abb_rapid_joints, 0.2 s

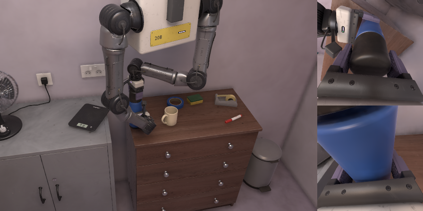R joints 2 9 -99 52 -84 75 -137, -147 -47 106, -98 11 -14, 11 99 0, 74. L joints 11 -4 -134 103 11 -98 -135, -143 -47 237, 0 -1 -100, -100 1 0, 71. Torso joints 757. Base. Camera 1076 -729 1227, -65 45 -61, 54 84 4
T_ROB_R: MoveAbsJ [2.3,8.7,-99.1,51.6,-83.6,74.6,-136.9], vmax, fine, tool0;
T_ROB_R: g_MoveTo 74.3;
T_ROB_L: MoveAbsJ [10.8,-4.2,-133.8,102.6,10.6,-97.6,-134.5], vmax, fine, tool0;
T_ROB_L: g_MoveTo 71.4;
Set_torso [757.2];
Set_base [0.0,0.0,0.0];

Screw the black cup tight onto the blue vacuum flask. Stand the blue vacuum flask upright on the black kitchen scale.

T_ROB_R: MoveAbsJ [2.6,8.3,-99.6,51.3,-84.0,75.3,-136.6], vmax, fine, tool0;
T_ROB_R: g_MoveTo 64.3;
T_ROB_L: MoveAbsJ [11.0,-4.4,-134.1,102.6,10.8,-97.5,-135.2], vmax, fine, tool0;
T_ROB_L: g_MoveTo 94.0;
Set_base [-0.1,-0.3,0.0];
